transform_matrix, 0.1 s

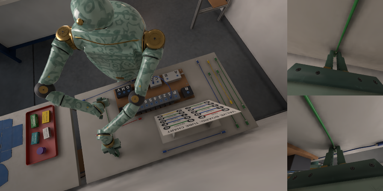R 297 -128 836, -55 -22 -81, 36 -93 1, 12. L 661 44 836, 53 25 -81, -43 90 0, 12. Base. Camera 558 282 1801, -32 -11 -94, -12 99 -7
right matrix: 0.754 0.355 -0.552 0.297 0.283 -0.935 -0.215 -0.128 -0.593 0.006 -0.806 0.836; gripper: 0.012
left matrix: -0.734 -0.428 0.527 0.661 -0.348 0.904 0.250 0.044 -0.583 0.000 -0.813 0.836; gripper: 0.012
base: 0.000 0.000 0.000

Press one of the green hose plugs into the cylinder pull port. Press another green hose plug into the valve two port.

right matrix: 0.754 0.356 -0.553 0.299 0.283 -0.935 -0.216 -0.127 -0.593 0.006 -0.805 0.842; gripper: 0.000
left matrix: -0.734 -0.428 0.527 0.659 -0.348 0.904 0.250 0.044 -0.583 0.001 -0.812 0.841; gripper: 0.000
